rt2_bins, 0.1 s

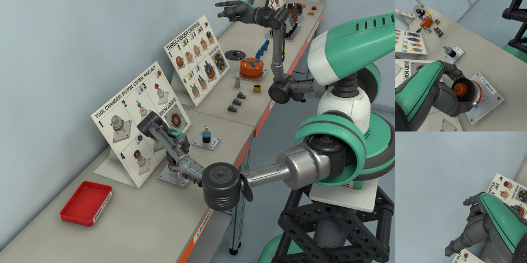R 550 -222 469, 88 46 -8, 46 -89 -3, 72, tips 15 -12 123, 15 106 124, 6 44 75, -10 40 66, -21 39 60. L 525 177 81, -1 1 -100, 17 99 1, 50, tips 15 -14 124, 24 -79 125, 6 -79 125, -10 -42 56, -22 -42 51. Base. Camera 16 1073 966, 35 -72 -60, -90 -43 0

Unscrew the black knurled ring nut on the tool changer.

0 128 128 128 128 128 128 65 128 128 128 128 128 128 128 128 128 128 128 128 128 128 128 128 128 128 127 128 170 162 128 128 128 128 128 128 128 128 128 128 128 128 128 128 128 128 128 128
